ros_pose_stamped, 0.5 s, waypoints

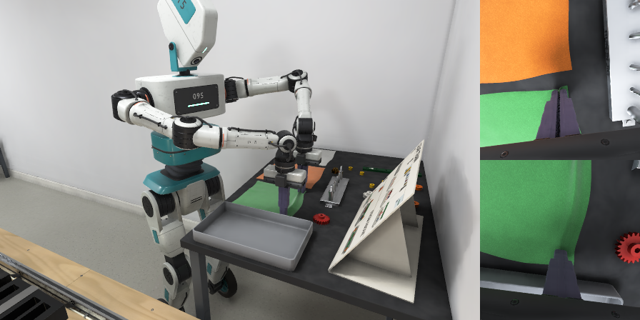R 540 41 14, 0 0 -100, 94 33 0, 0. L 471 241 14, 0 0 -100, 94 33 0, 2. Base. Camera 1081 -645 538, -69 63 -35, 68 73 -3
right_pose: {position: {x: 0.5403, y: 0.0410, z: 0.0142}, orientation: {x: 0.578, y: 0.816, z: -0.001, w: 0.000}}
right_gripper: {position: 0.0000}
left_pose: {position: {x: 0.4710, y: 0.2408, z: 0.0137}, orientation: {x: 0.580, y: 0.815, z: -0.002, w: 0.000}}
left_gripper: {position: 0.0024}
base: {forward: 0.0000, left: 0.0000, turn_left: 0.000}

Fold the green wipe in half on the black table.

right_pose: {position: {x: 0.5346, y: 0.0387, z: 0.0217}, orientation: {x: 0.577, y: 0.817, z: 0.000, w: 0.001}}
right_gripper: {position: 0.0462}
left_pose: {position: {x: 0.4715, y: 0.2414, z: 0.0118}, orientation: {x: 0.578, y: 0.816, z: -0.002, w: -0.001}}
left_gripper: {position: 0.0000}
base: {forward: 0.0000, left: 0.0000, turn_left: 0.001}
